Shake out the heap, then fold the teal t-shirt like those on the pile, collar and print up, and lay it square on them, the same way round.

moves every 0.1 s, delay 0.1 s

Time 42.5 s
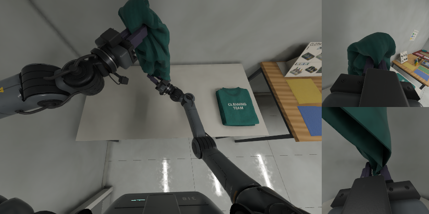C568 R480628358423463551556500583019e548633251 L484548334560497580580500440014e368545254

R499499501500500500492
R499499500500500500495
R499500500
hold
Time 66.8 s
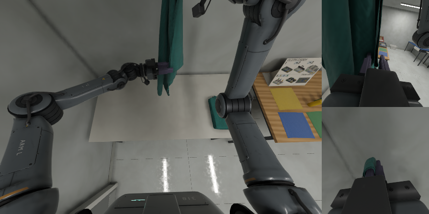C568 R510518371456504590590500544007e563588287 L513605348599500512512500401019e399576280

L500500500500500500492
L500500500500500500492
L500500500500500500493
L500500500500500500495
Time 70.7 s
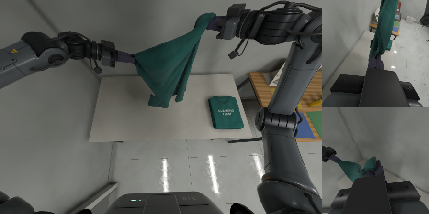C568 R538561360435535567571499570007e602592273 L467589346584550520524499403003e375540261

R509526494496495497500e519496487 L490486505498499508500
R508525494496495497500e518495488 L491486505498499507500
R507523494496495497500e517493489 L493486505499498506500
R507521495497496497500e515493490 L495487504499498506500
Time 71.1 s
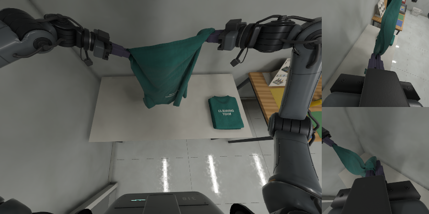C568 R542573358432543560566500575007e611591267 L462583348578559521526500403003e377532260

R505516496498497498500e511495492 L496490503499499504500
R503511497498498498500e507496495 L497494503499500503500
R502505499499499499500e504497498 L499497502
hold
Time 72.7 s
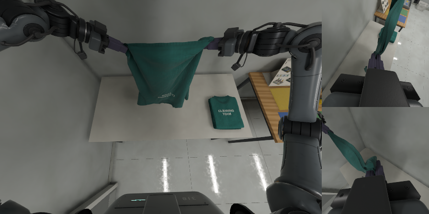C568 R544579356431547556563500578007e616588263 L461579350574564521528500404003e380527260

hold
hold
hold
hold
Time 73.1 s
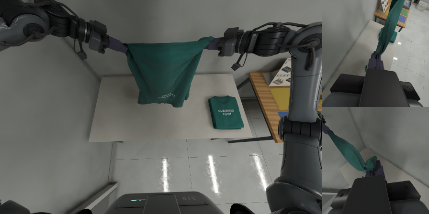C568 R544579356431547556563500578007e616588263 L461579350574564521528500404003e380527260

hold
hold
hold
hold
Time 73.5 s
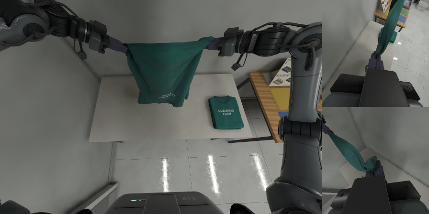C568 R544579356431547556563500578007e616588263 L461579350574564521528500404003e380527260

hold
hold
hold
hold
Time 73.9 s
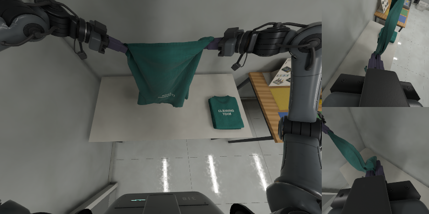C568 R544579356431547556563500578007e616588263 L461579350574564521528500404003e380527260

hold
hold
hold
hold
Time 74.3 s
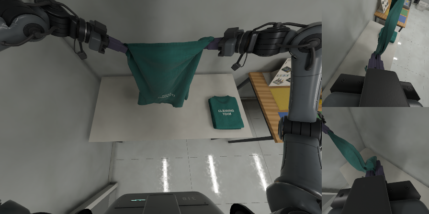C568 R544579356431547556563500578007e616588263 L461579350574564521528500404003e380527260

hold
hold
hold
hold
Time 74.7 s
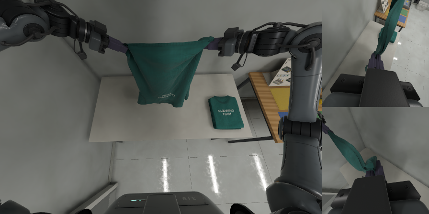C568 R544579356431547556563500578007e616588263 L461579350574564521528500404003e380527260

hold
hold
hold
hold
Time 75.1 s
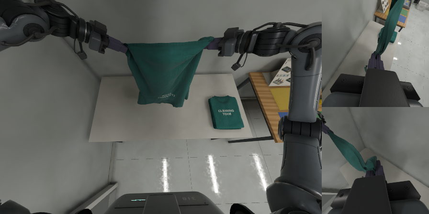C568 R544579356431547556563500578007e616588263 L461579350574564521528500404003e380527260

hold
hold
hold
hold
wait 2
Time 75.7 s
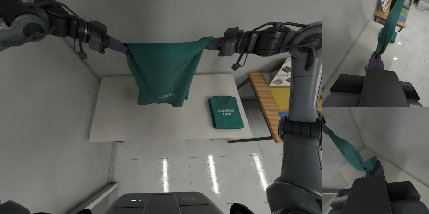C568 R544579356431547556563500578007e616588263 L461579350574564521528500404003e380527260

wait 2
R503500501501499498500 L503500500501500501500
R506500503503498496500 L506500501503499502500
R510500506504497494500e505489499 L510500501505499503500
R513501507505496492500e508484498 L512500501506499504500
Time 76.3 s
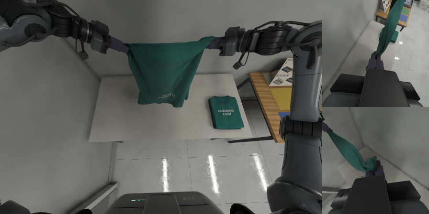C568 R546579357432548556561495579007e617587263 L463579350572565523528503404003e380527260

R515501508506496491500e507485499 L514500501507499505500
R514502507506496491500 L513500501507498505500
R513501507505496491500 L513500502507498505500
R514500507505496491500e504486500 L513500502507498505500
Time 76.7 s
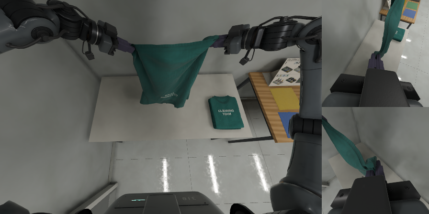C568 R552580360435552556555481581007e619581263 L468579350567568532530515406003e383524261

R514501508506496491500e506485498 L514500501507499505500
R515501508506496491500e505487498 L514500501506499505500
R514501507506496491500 L513500502506498505500
R514500508506496491500 L513500501507498505500
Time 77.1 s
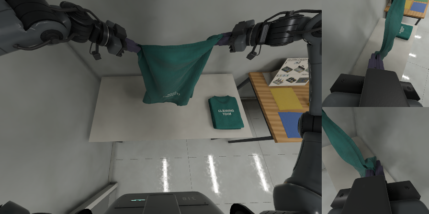C568 R558580364440556556546467582007e621575263 L475579351561569539530526408003e386521262

R514501508505496491500 L513500501507499505500
R514501508505496491500 L514499501507499505500
R514501508506496491500 L513500501507498505500
R514501507506497492500 L513500501507498505500
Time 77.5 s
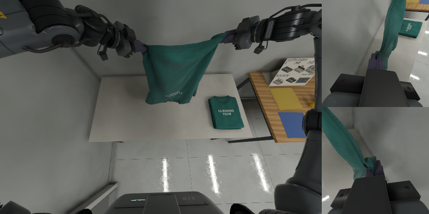C568 R564581367444560558535454582007e621572264 L481579351555569548529538412003e390518263

R514500507506497492500 L513500501506499505500
R515500508506496491500 L513500502506499505500e515490504
R514500508506496491500 L513500502507498505500e516490503
R514501508506496491500 L514499501507498505500e516492503
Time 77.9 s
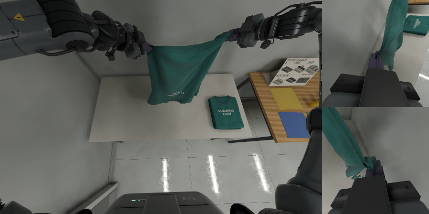C568 R571581370448561560524443579007e621570264 L486580352548568556528549417003e396515265

R514502508505496491500 L514499501507499505500e516493504
R514500508506496491500 L513499502507499505500e516493504
R514500508506496491500 L513500501507499505500e517493504
R514501507505496491500 L513500500507498504500
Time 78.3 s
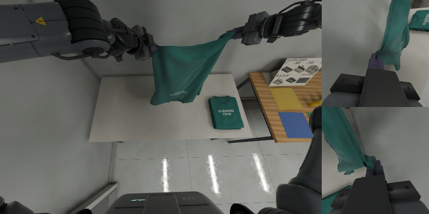C568 R577582374453563562511434574007e621567264 L492580352542565564525559423003e404511266

R514499508506496491500 L513499501507498504500
R514500508506496491500 L514499501506499505500
R514501508506497492500 L514499501506499506500
R514500508506497492500 L513499502507498505500
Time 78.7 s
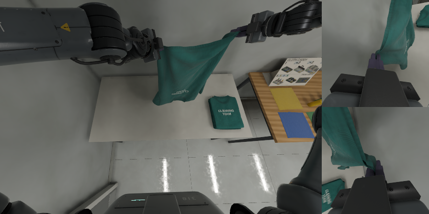C568 R583582377458563565497428569007e621565265 L498579352536561571522568430003e412509268

R514501507505496492500 L512499501507498504500
R512499507504497492500 L510499501506499504500
R508500505503498494500 L508499501504499503500e516495500
R505500503503498497500 L505500500503499502500
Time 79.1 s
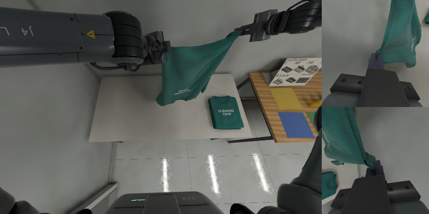C568 R589582380462564567485424563007e621564265 L503579353531556577519575437003e420507269

R503500502 L503500500
R501500501500500499500 L501500500
R500499500
hold
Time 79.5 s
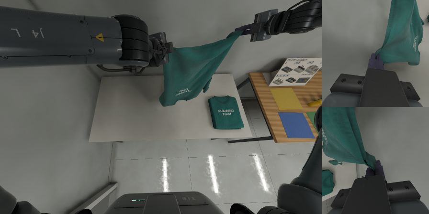C568 R590582381463563568482423562007e621563265 L504579353530555578519577439003e423506269

hold
hold
hold
hold
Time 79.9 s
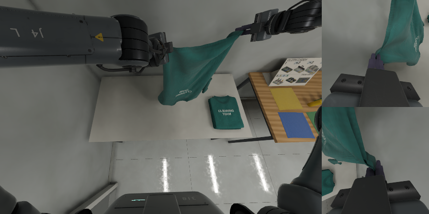C568 R590582381463564568482424562007e621563265 L504579353530555578519577439003e423506269

hold
hold
hold
hold
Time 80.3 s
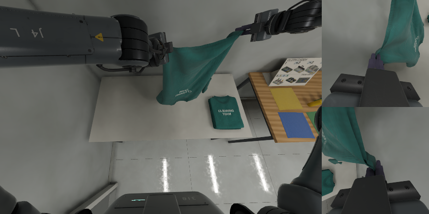C568 R590582381463564568482424562007e621563265 L504579353530555578519577439003e423506269

hold
hold
hold
hold
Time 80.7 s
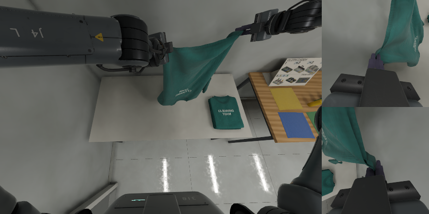C568 R590582381463564568482424562007e621563265 L504579353530555578519577439003e423506269

hold
hold
hold
hold
